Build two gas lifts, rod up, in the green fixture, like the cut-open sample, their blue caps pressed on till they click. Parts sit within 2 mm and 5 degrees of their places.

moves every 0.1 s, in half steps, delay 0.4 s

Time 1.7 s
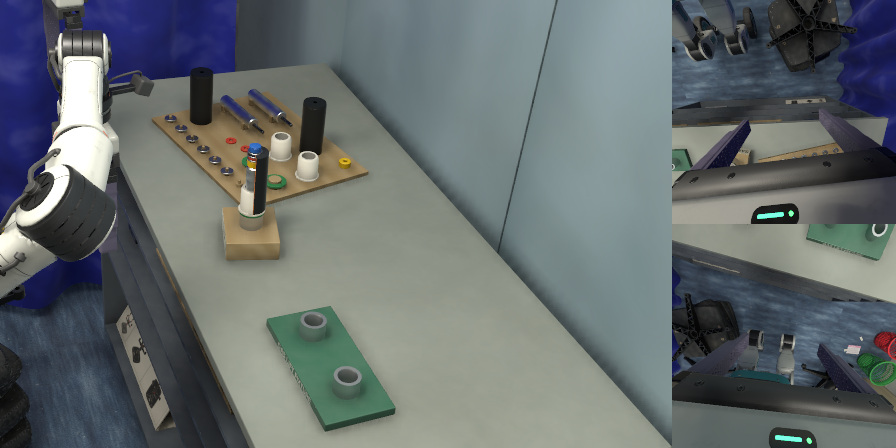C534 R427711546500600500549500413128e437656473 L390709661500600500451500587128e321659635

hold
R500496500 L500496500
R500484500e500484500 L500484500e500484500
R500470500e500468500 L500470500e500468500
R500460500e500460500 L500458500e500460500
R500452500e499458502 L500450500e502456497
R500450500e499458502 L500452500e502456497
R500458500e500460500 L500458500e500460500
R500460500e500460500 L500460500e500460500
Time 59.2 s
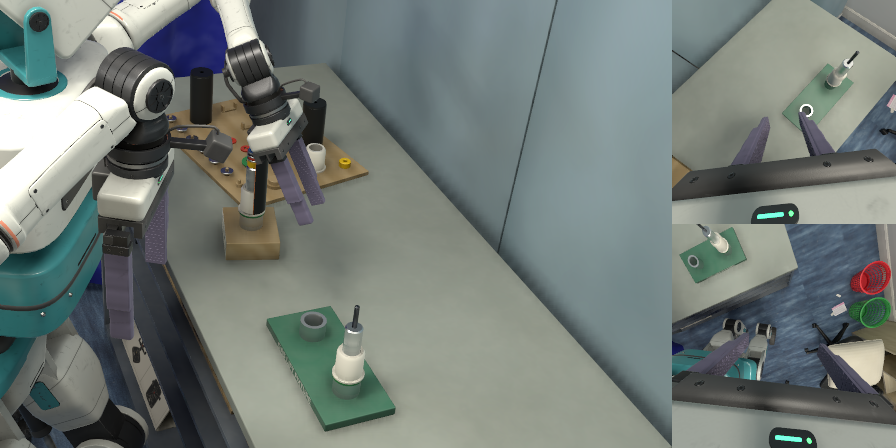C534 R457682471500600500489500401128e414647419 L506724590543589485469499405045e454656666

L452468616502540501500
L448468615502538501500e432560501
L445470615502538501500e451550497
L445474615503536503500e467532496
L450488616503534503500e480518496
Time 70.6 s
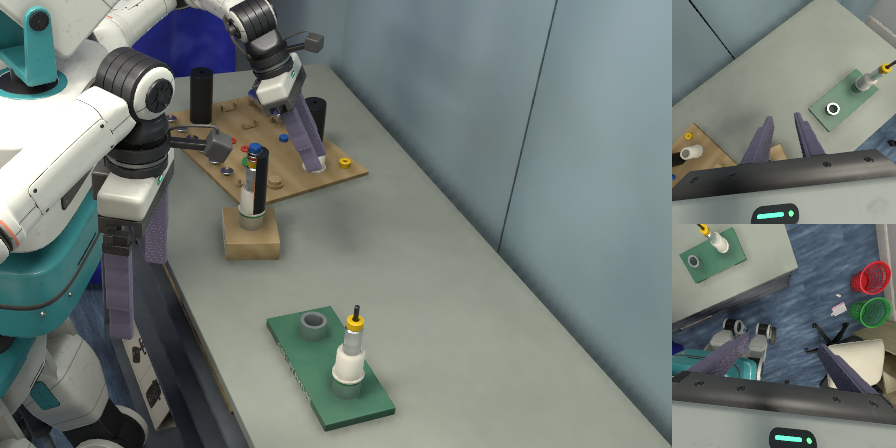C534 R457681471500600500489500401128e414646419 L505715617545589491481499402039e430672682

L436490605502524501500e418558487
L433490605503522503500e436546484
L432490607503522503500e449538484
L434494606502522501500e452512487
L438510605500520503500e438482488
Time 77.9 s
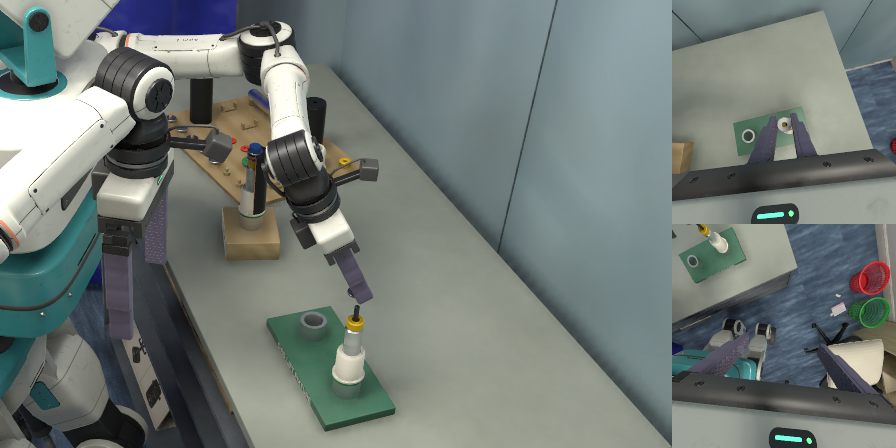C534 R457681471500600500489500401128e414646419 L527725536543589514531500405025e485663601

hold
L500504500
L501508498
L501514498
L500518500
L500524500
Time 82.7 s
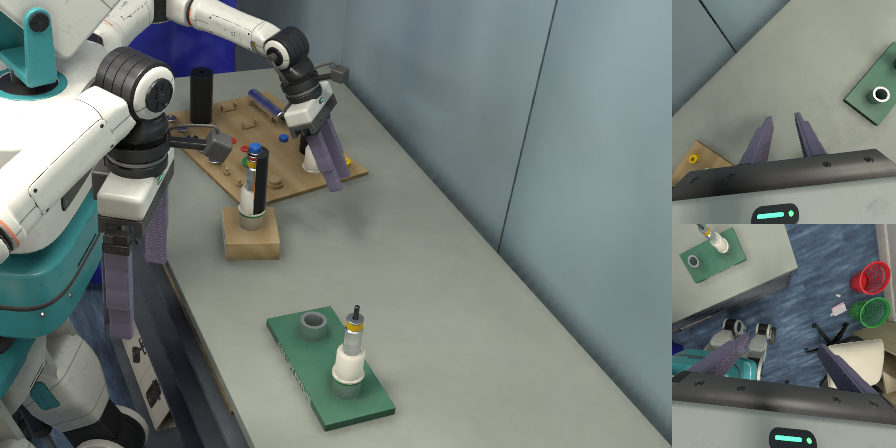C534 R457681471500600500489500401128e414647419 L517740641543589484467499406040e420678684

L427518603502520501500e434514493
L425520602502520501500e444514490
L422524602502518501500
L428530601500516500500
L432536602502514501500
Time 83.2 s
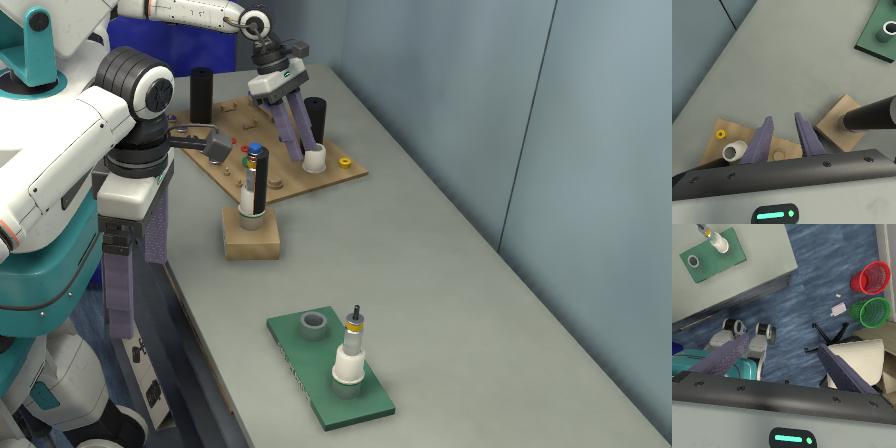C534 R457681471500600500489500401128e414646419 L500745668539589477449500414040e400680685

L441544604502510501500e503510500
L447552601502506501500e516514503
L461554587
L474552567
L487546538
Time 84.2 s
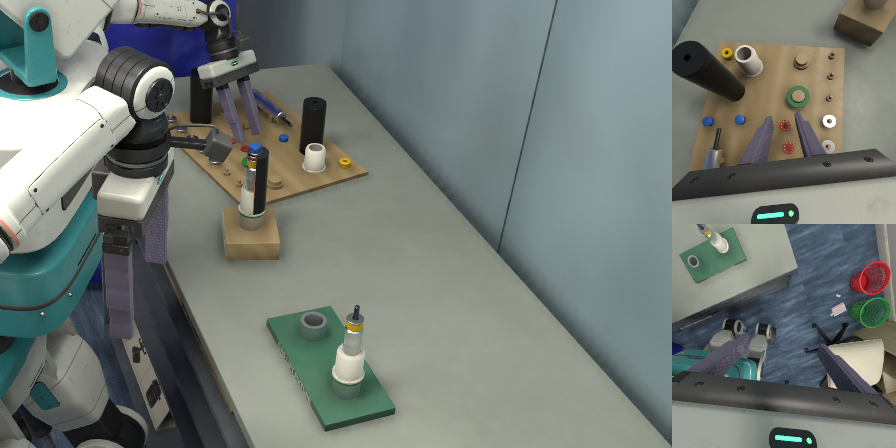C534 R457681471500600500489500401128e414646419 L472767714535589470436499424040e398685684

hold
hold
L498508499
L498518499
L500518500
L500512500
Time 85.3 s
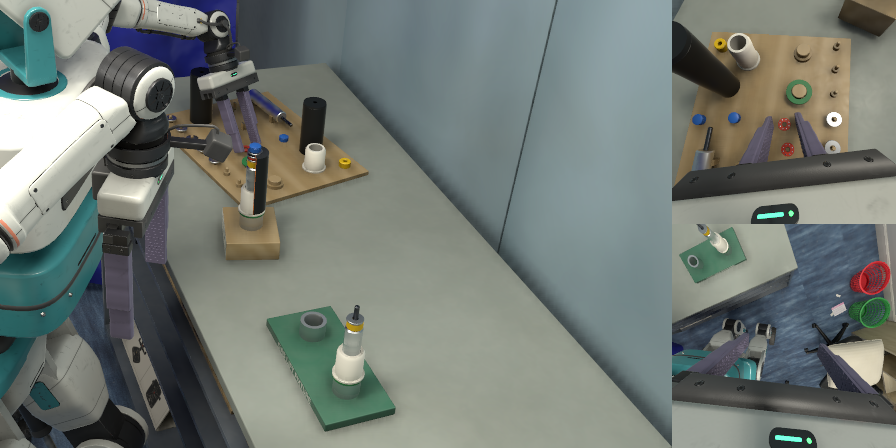C534 R457681471500600500489500401128e414646419 L472772714535589471436500423040e399686684

hold
hold
hold
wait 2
L502500501500500500492
hold
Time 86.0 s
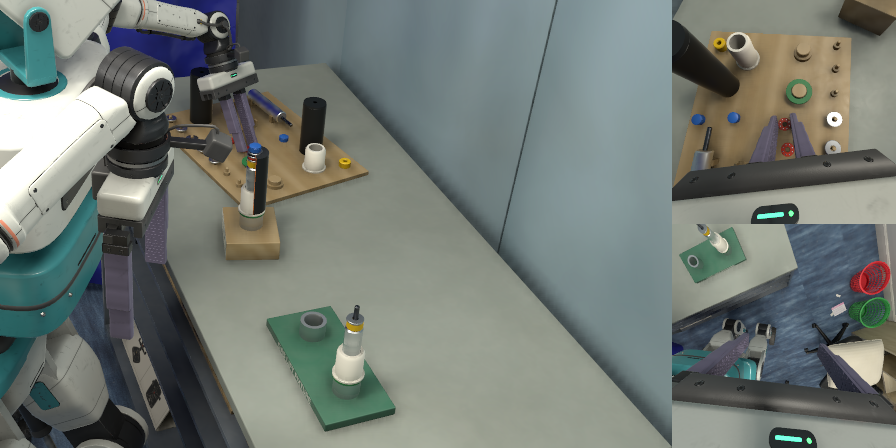C534 R457681471500600500489500401128e414646419 L472772714535589471436500423022e399686684

L501500498
hold
L500498500
L500482500
L500462497500498500500
L504436485500494500500e465496495
L511414470500490500500e457496493
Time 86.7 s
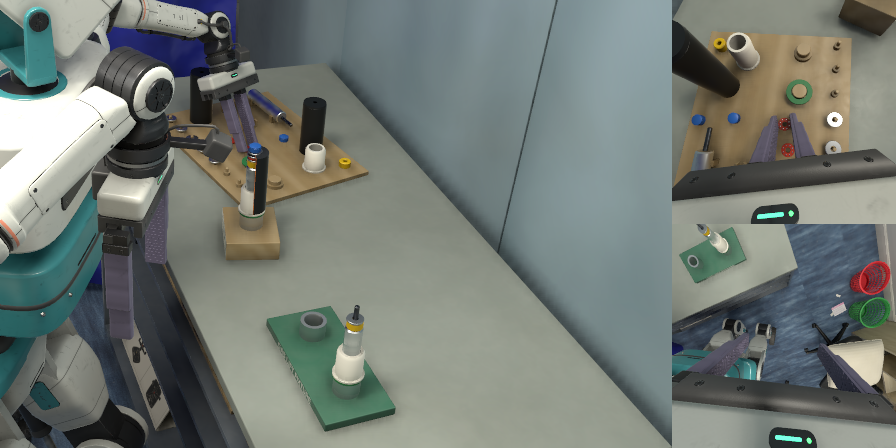C534 R457681471500600500489500401128e414646419 L472772714535589471436500423022e399686684

L520408447500488500500
L529416423498486499500
L539432408498484499500
L545448397497484500500e485492496
L550460391497482500500e496496499
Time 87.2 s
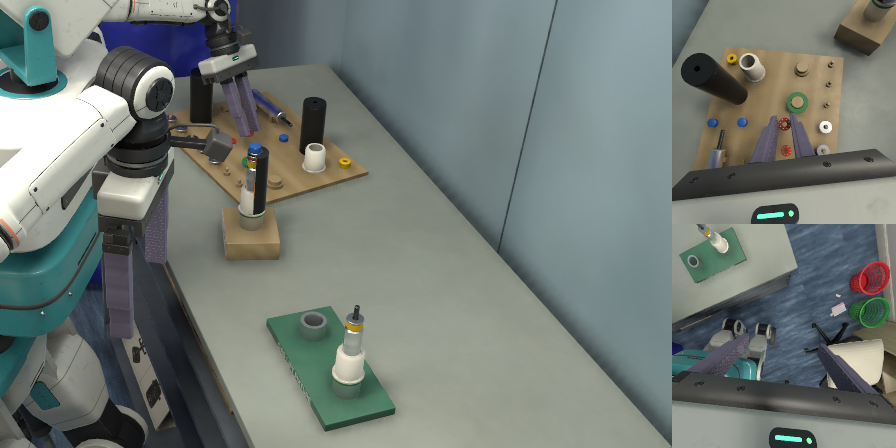C534 R457681471500600500489500401128e414646419 L474756710536589474440500420022e389684682

L554470389498480499500e507490503
L554476389498478499500e529488508
L554480389497478500500e544488512
L555482388497478500500e558492514
L555484388498476499500e574496514
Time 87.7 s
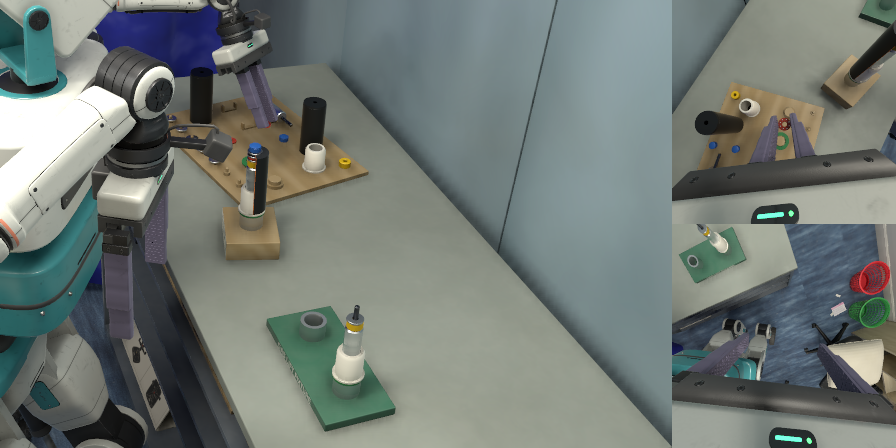C534 R457681471500600500489500401128e414646419 L484741686540589479453501412022e385681681

L552484388498476499500
L548486387497476500500
L544484386497476500500
L539482385498476499500
L535480384498476499500
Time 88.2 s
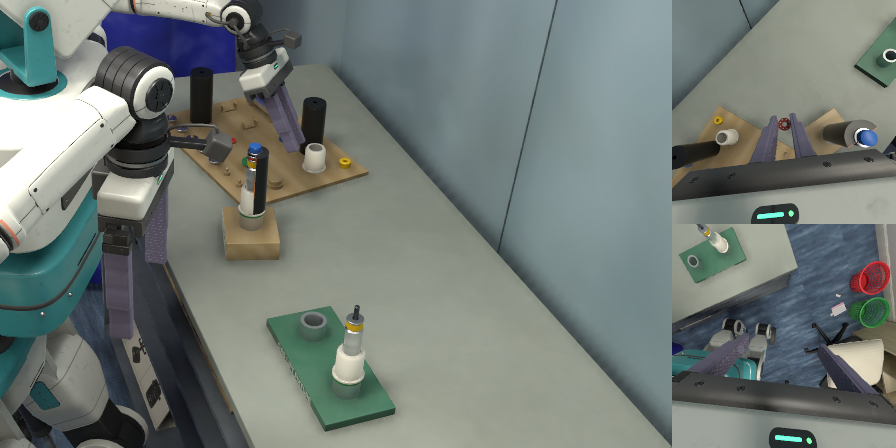C534 R457681471500600500489500401128e414646419 L500735654543589488472501404022e398678685

Re500500500 L530476383498476499500e643486451
L526474382500478500500e641480434
L525474381500478500500e636478415
L520476380497478500500e623476399
L517472380497480500500
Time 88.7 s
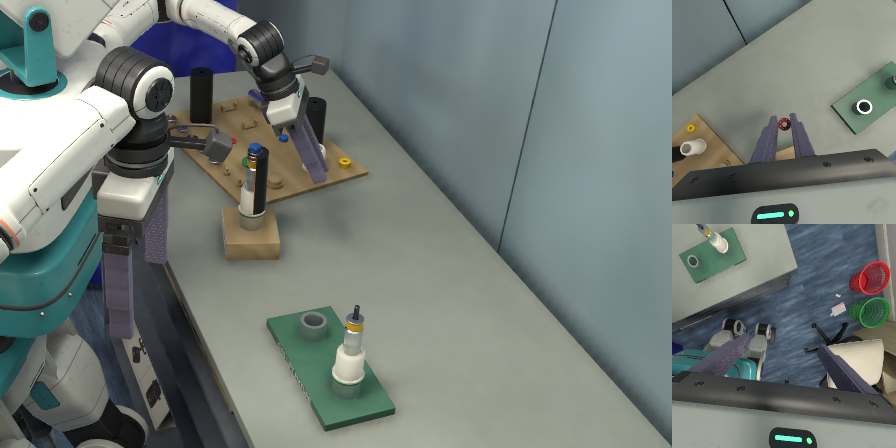C534 R457681471500600500489500401128e414646419 L511730622545589498495500400022e433677681

L516472379498484499500
L514474378498484499500
L516476376498484499500
L517476377500488500500
L520482377500492500500e531474370
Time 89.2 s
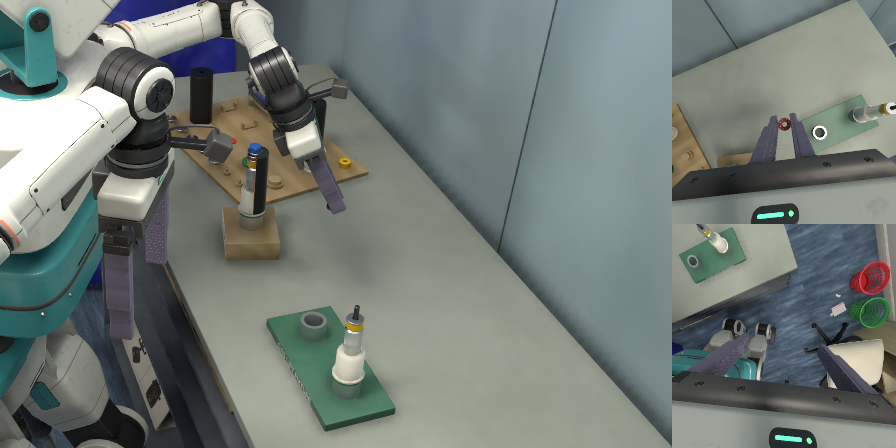C534 R457681471500600500489500401128e414646419 L518723589545589507516500401022e468671657

L521490378498494499500e518482373
L523508390
L522528410
L516540446
L506542477
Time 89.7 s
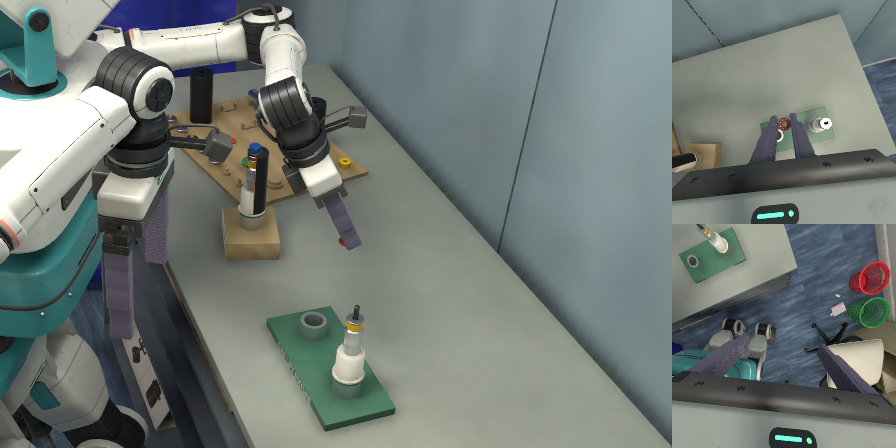C534 R457681471500600500489500401128e414646419 L523716552543589514530501405022e485664613

L502534494
L501526498
L502514501500500500500
hold
hold
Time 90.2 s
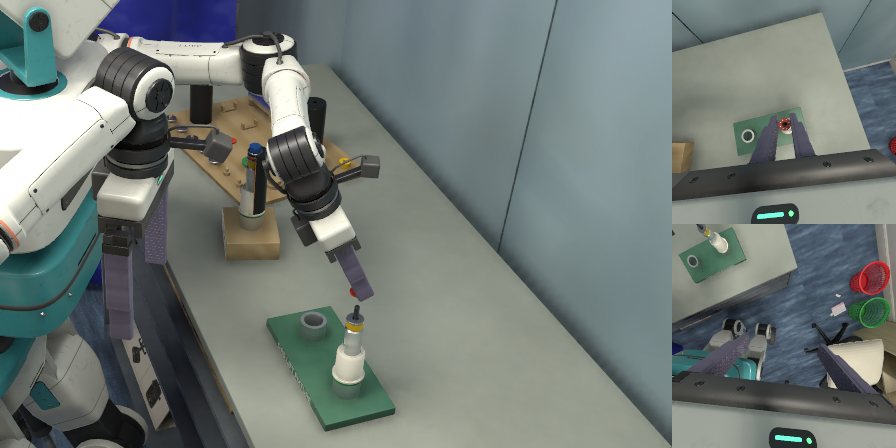C534 R457682471500600500489500401128e414646419 L527723536543589514531500405022e485667600

L500504500
L502508501
L502512501
L500516500
L500520500
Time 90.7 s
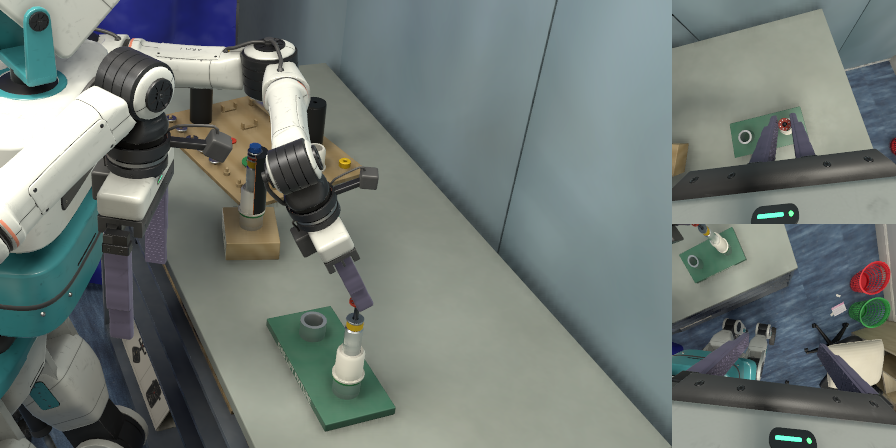C534 R457681471500600500489500401128e414646419 L527727535543589514531500405022e486669600

L500524500
L500522500
L500516500
hold
hold
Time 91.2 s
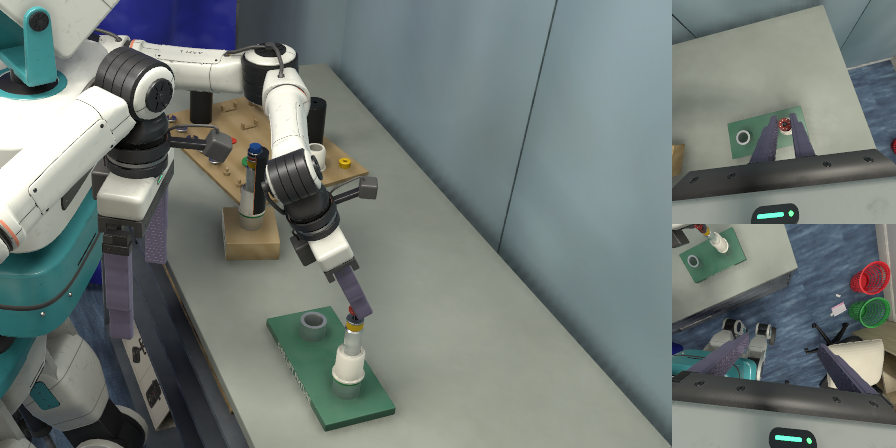C534 R457681471500600500489500401128e414646419 L527731536543589514531500405022e486671600

hold
L500502500500500500515
hold
hold
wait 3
L500498500
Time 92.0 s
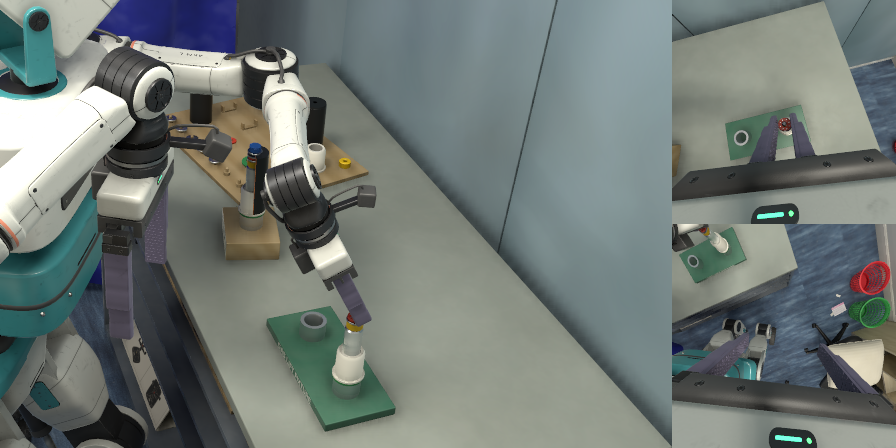C534 R457681471500600500489500401128e414646419 L527734536543589514531500405022e486673600

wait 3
L500480500
L499460504
L492444519
L486440540
L481454575
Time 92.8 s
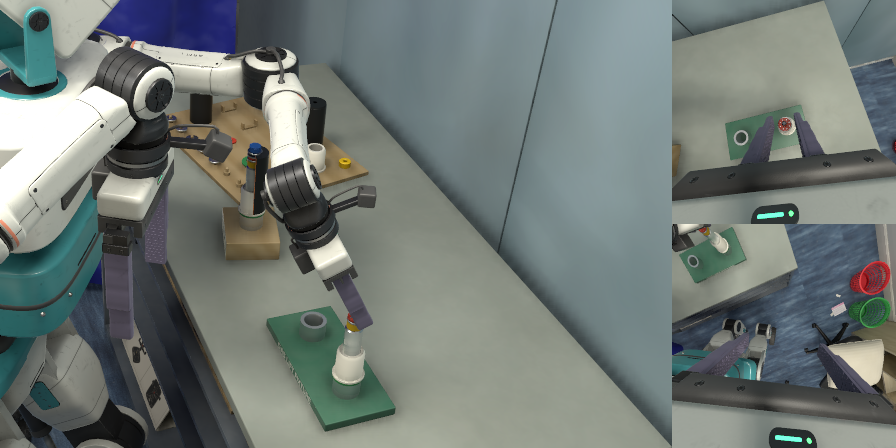C534 R457681471500600500489500401128e414646419 L527734536543589514531500405037e486672601

L476474606
L477490623
L482498627
L489504628
L494506629
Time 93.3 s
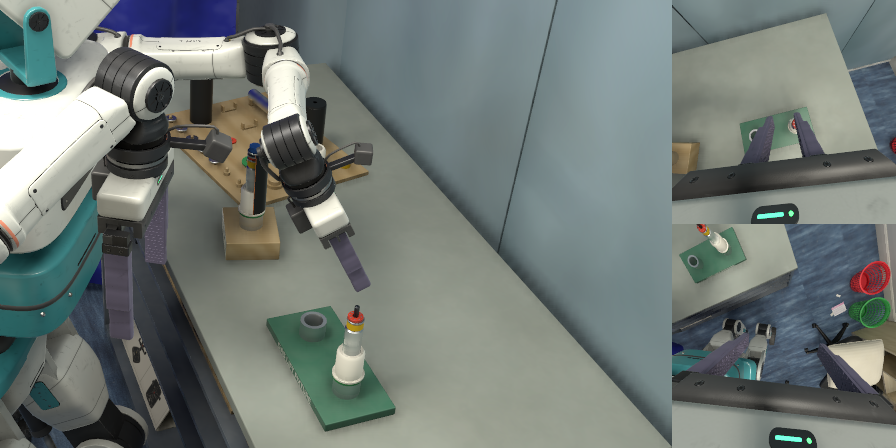C534 R457682471500600500489500401128e414646419 L523720548544589514530500405037e485666617

L494506629502504501500
L492504627502510501503e421508613
L489504628502514501500
L483504625502518501500
L477504623502520501500
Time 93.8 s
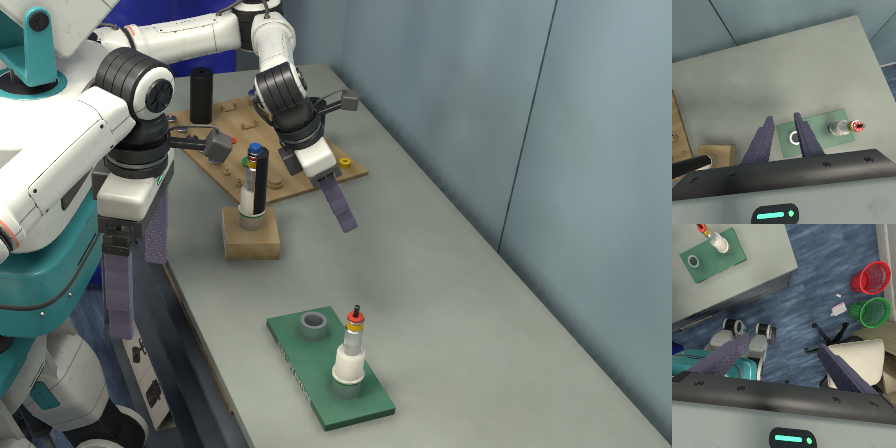C534 R457682471500600500489500401128e414646419 L520720583544589513530499405037e473669651

L469502621500522500500
L457502617500526500500
L446502614502528501500
L436502608502528501500
L428502601502528501500
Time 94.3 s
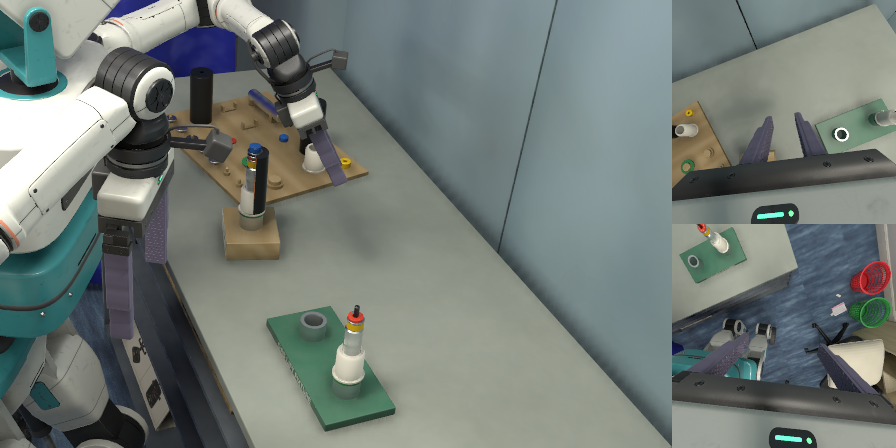C534 R457681471500600500489500401128e414647419 L516721615545589507516500401040e448673674

L421502598503528500500e360524492
L416502597503530500500e371532481
L414504593502530501500e391530473
L413504592500530503500e409526470
L413504592502528501500e427522469
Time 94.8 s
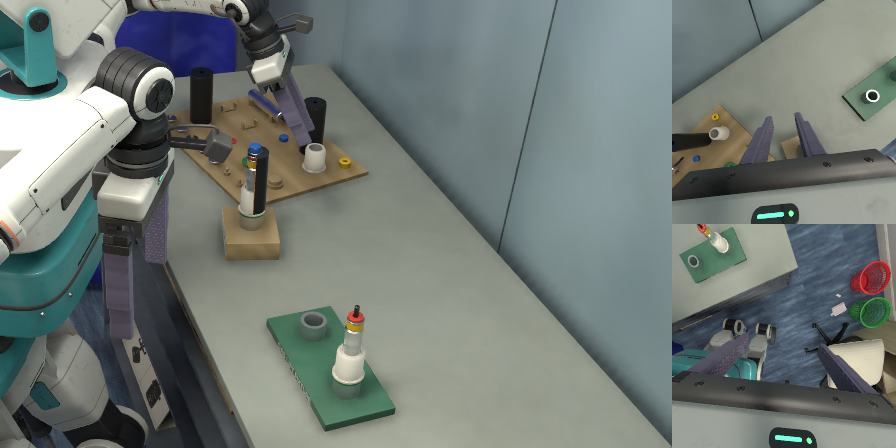C534 R457681471500600500489500401128e414646419 L498721648545589494486500401040e398680684

L416508594502526501500e445518473
L422518596502526501500e462512480
L430536595502524501500e477508487
L446568580502522501500e491514492
L461596561502520501500e498516496
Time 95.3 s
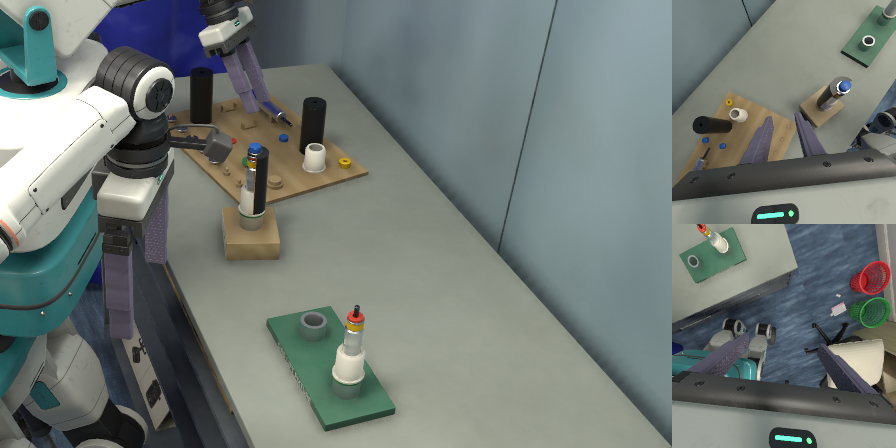C534 R457682471500600500489500401128e414646419 L474722674542589482460500408040e374687676

L476616542503514503500e503520497
L487622526503508503500e505528497
L496610512
L498592506
L499566502
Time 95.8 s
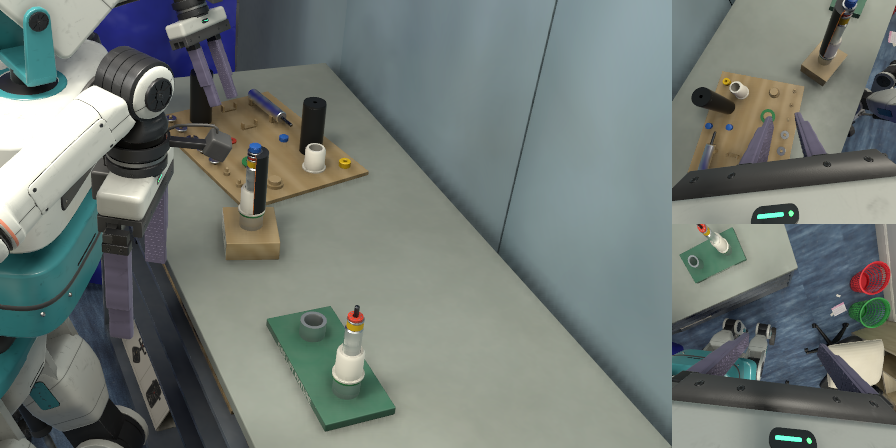C534 R457681471500600500489500401128e414646419 L459740695537589472442499419040e371692674

L499542502
L500522500
L500508500
L500502500
hold
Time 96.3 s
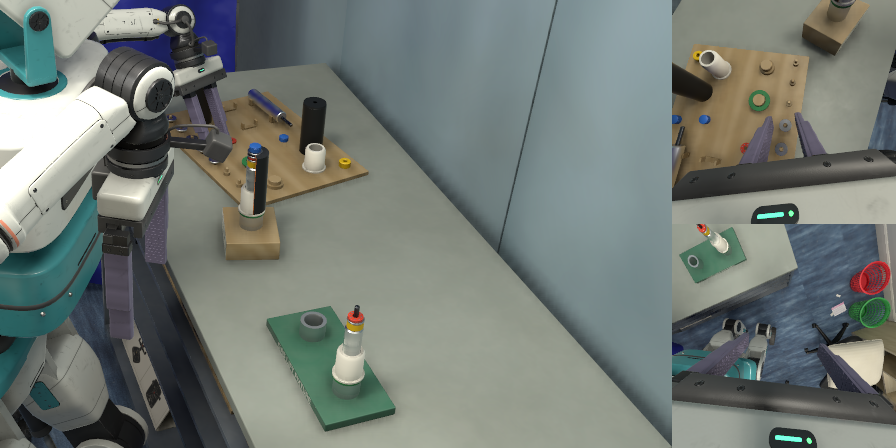C534 R457681471500600500489500401128e414646419 L457765698536589472440500420040e372696673

hold
L500510500e501508498
L500520500500502500500e504514498
L502520501
L502514501
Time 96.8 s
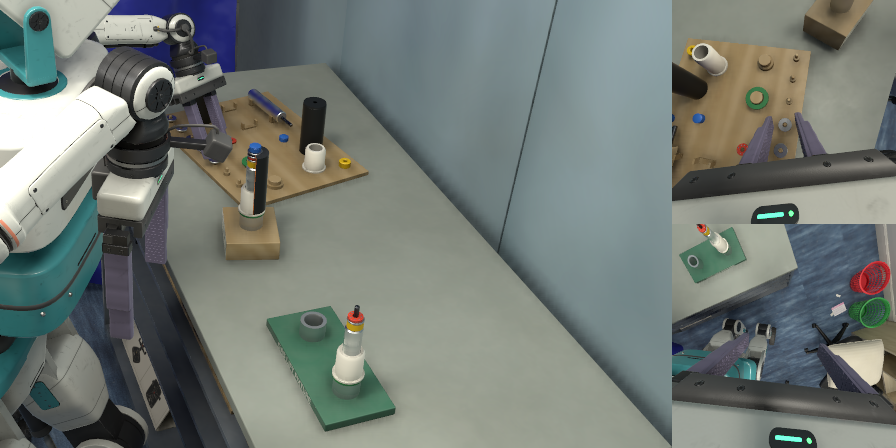C534 R457681471500600500489500401128e414646419 L457767698536589473440500420040e372696673

L500506500
hold
L500500500500500500478
hold
hold
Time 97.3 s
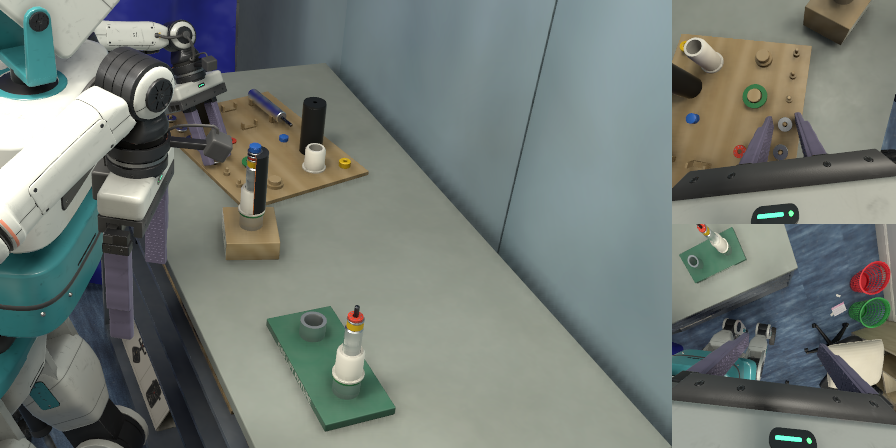C534 R457681471500600500489500401128e414646419 L458771698536589472439500421040e373699673

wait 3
L500500500500500500492
hold
hold
L500490500
L500476500
L500462500500498500500
L500448497500496500500
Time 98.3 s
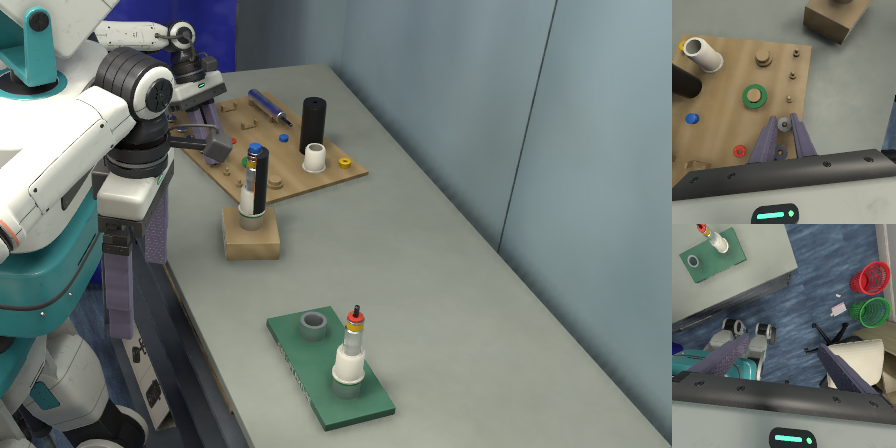C534 R457681471500600500489500401128e414646419 L458771698536589472439500421025e373699673

L501422496500492500500e487484497
L506398492500490500500e488480498
L511386483500488500500e492476501
L517384470497486500500e497478503
L532396448497486500500
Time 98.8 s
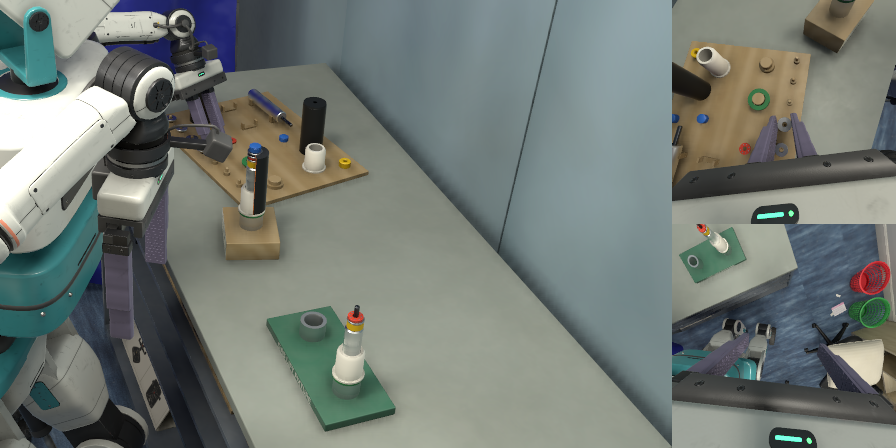C534 R457681471500600500489500401128e414646419 L458761698537589474441500419025e370695673

L548416428498484499500
L563448412500482500500
L574474403498482499500e533490519
L581488403498480499500e548488526
L586492407498478499500e564482532
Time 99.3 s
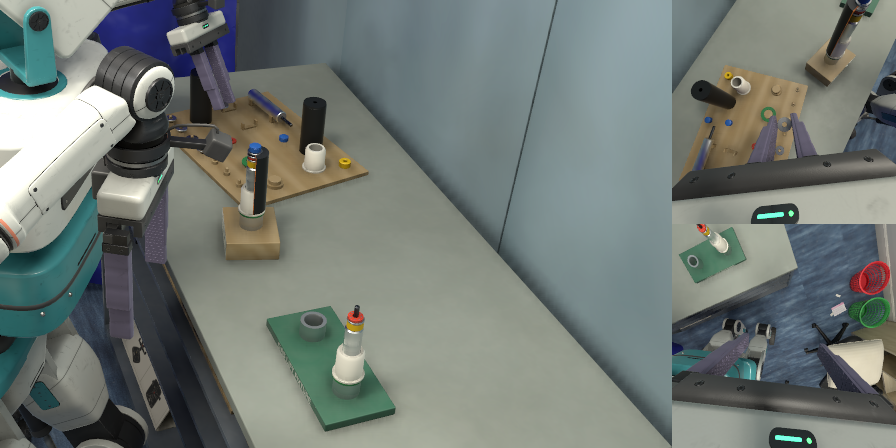C534 R457681471500600500489500401128e414646419 L462733691539589478451500413025e369689673

L587496408498478499500e584480532
L587496408498478499500e601476531
L584498409498478499500e614476525
L581498406498478499500
L575496401498476499500
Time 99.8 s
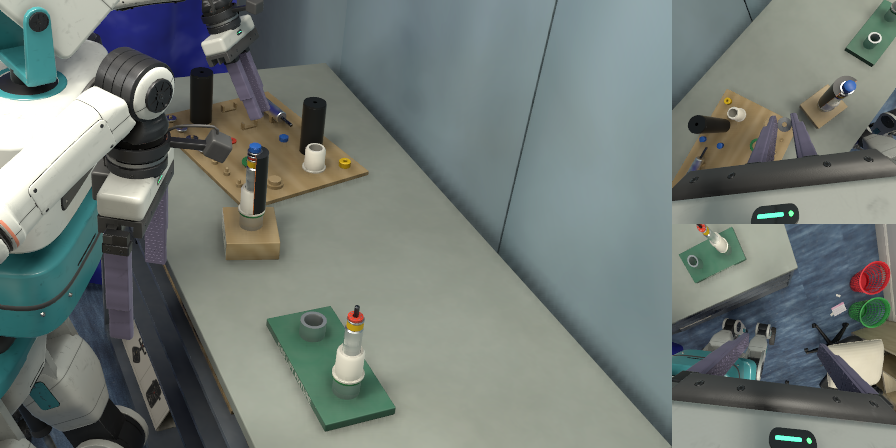C534 R457682471500600500489500401128e414646419 L482725665542590486468501405025e381684680

L569494396498476499500
L560496391498478499500
L551496387498478499500e639478456
L537496381498478499500e637478439
L529494379500480500500e630476422
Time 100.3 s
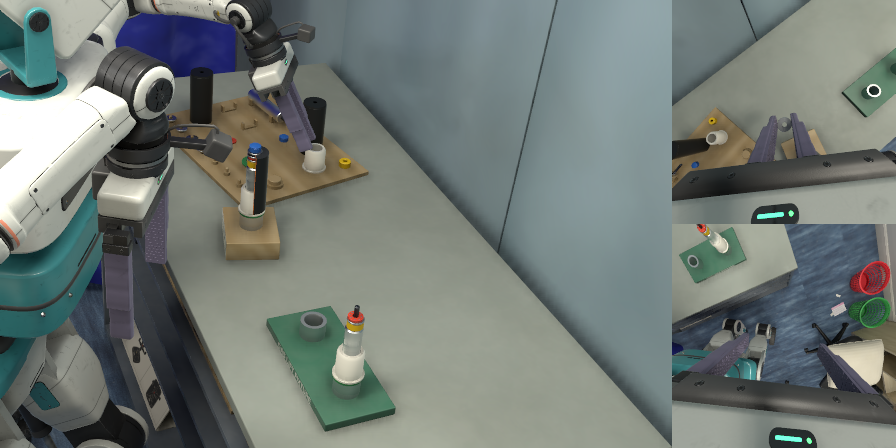C534 R457681471500600500489500401128e414646419 L505725639545589495489500401025e415678685

L520496377500482500500
L514494375498482499500
L507494374498484499500
L504496374500484500500
L505496373500486500500
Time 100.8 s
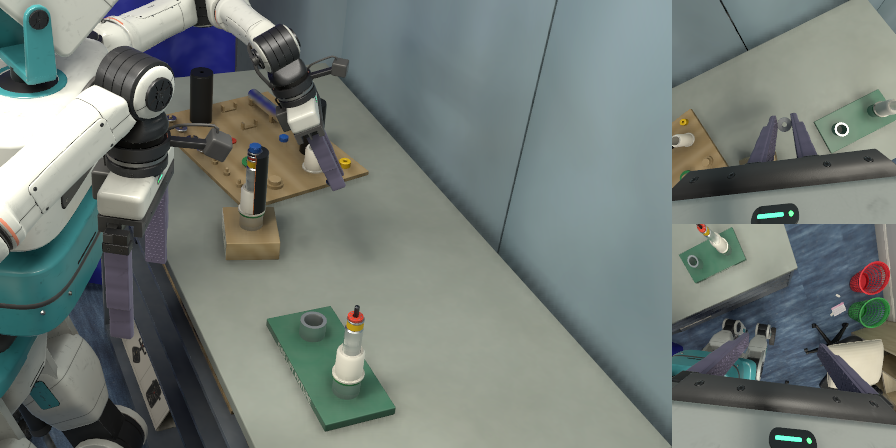C534 R457682471500600500489500401128e414646419 L518724607545589505510500401025e454672670

L508496373498488499500
L512496374498492499500e537486375
L517498377498496499500
L522502387
L524508404
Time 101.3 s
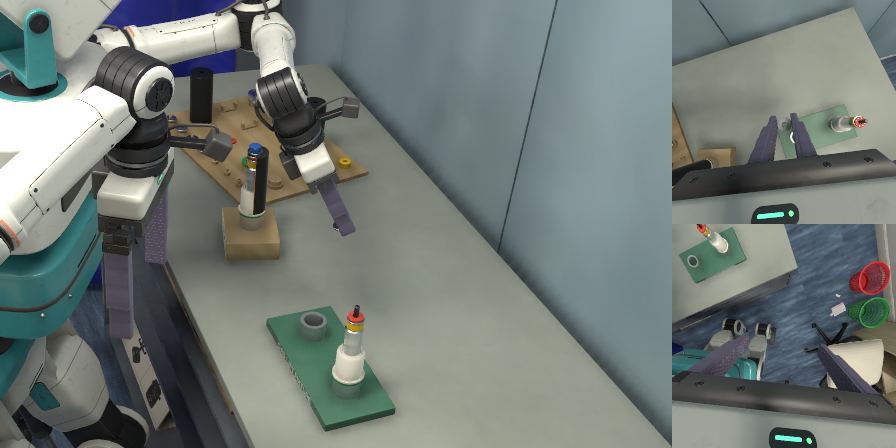C534 R457681471500600500489500401128e415647419 L521722569543589513527501404025e482667630

L519514435
L512522466
L507524485
L503522497
L500512500
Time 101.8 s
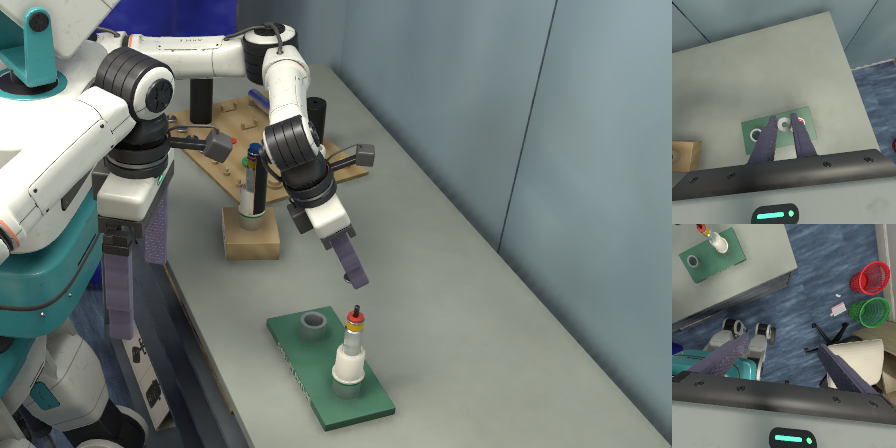C534 R457682471500600500489500401128e414646419 L525722540543589515531501405025e486666605

hold
L500500500
hold
hold
L502502501
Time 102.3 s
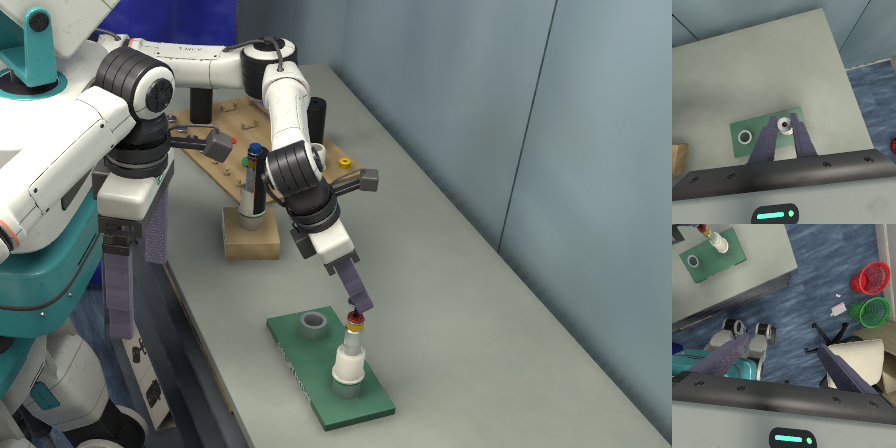C534 R457681471500600500489500401128e414646419 L527728535543589514530500405025e486669600

L503506503
L502510501
L500514500
L500518500
L500520500
L500518500
L500514500
hold
